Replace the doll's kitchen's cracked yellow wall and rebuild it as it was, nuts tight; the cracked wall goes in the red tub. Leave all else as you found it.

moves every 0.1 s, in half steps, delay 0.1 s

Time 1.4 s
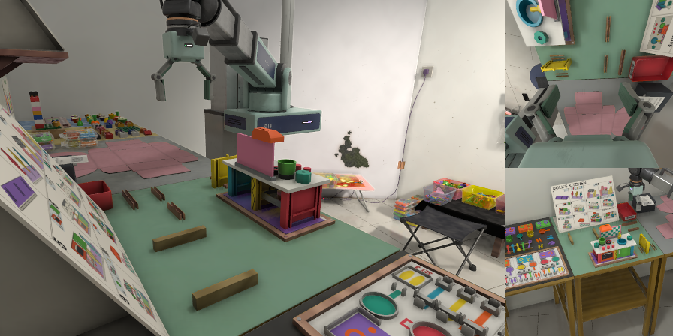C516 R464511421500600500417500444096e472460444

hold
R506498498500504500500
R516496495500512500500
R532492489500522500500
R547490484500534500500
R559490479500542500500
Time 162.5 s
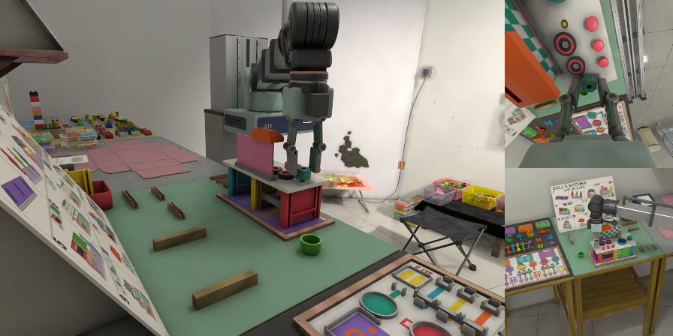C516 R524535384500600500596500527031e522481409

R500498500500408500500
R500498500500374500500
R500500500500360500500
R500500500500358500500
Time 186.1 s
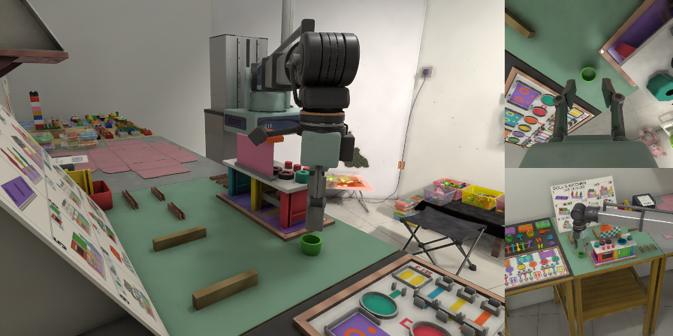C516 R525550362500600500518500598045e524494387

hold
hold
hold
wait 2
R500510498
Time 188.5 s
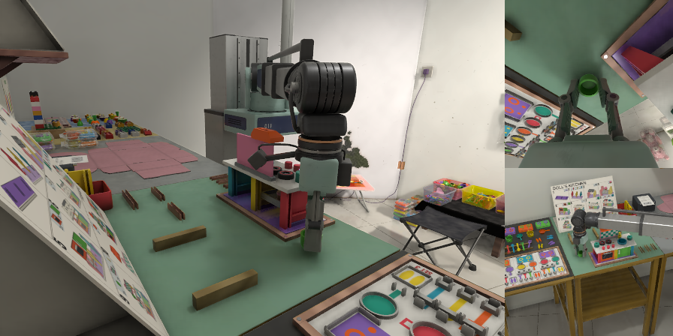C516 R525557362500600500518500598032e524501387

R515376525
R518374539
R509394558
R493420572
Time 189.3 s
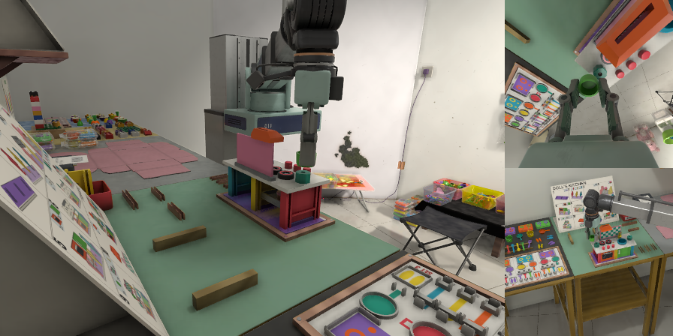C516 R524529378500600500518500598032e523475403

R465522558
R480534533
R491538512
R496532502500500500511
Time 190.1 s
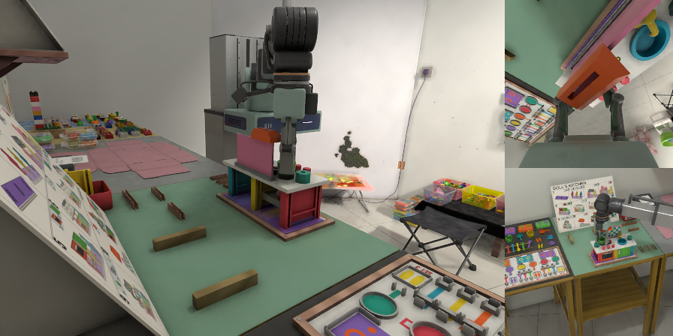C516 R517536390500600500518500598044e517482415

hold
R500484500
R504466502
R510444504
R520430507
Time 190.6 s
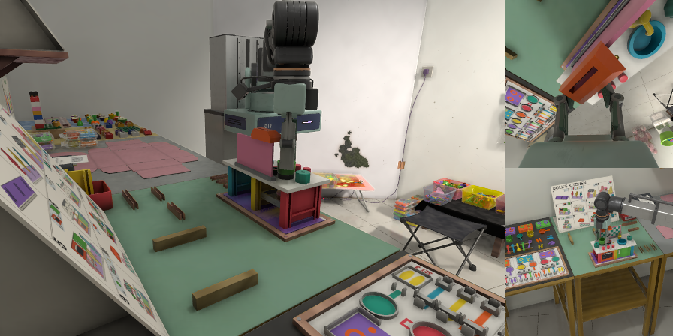C516 R517533390500600500518500598044e517480415

R537422514
R549420522500500500540
R549432522500500500540
R539450516500500500540
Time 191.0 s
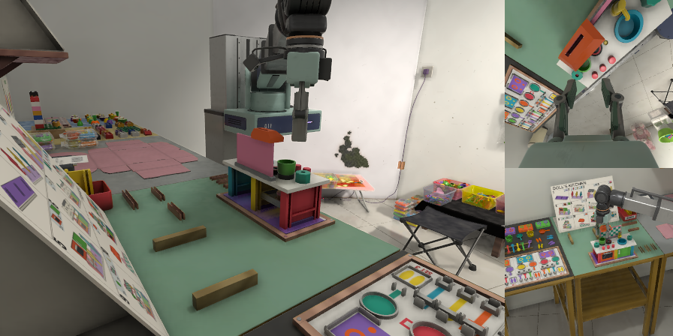C516 R524520392500600499518500598044e521469416

R522472509502500500540
R510488504502500500528
R504498502
hold
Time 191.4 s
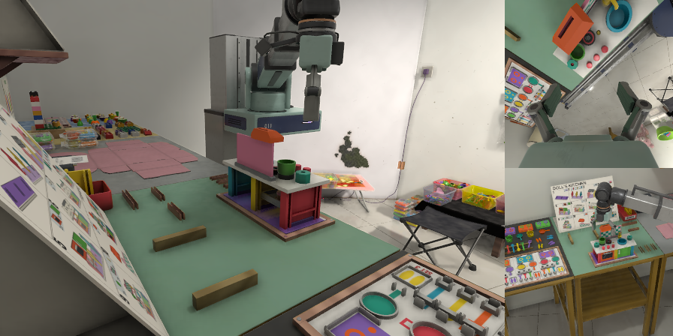C516 R527515394500600500518500598096e526464418

hold
R500500500
hold
hold
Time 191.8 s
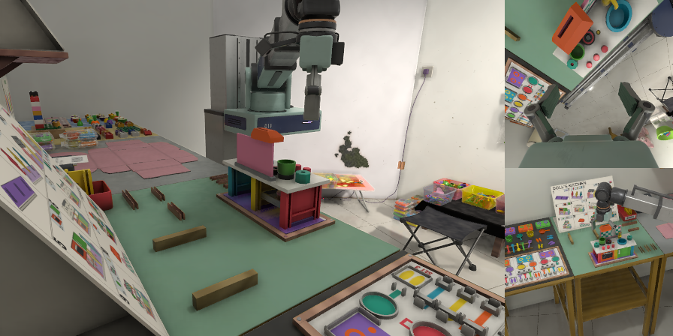C516 R527515394500600500518500598096e526464418

hold
hold
hold
hold
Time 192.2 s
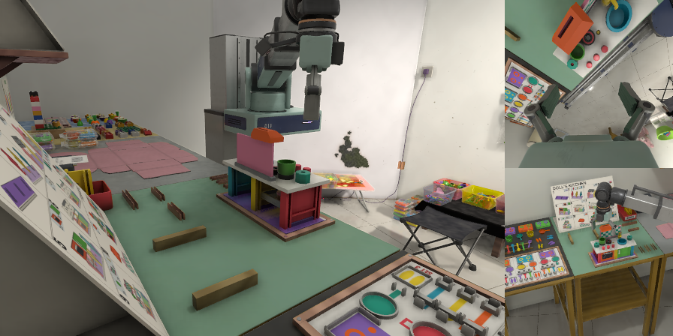C516 R527515394500600500518500598096e526464418

done
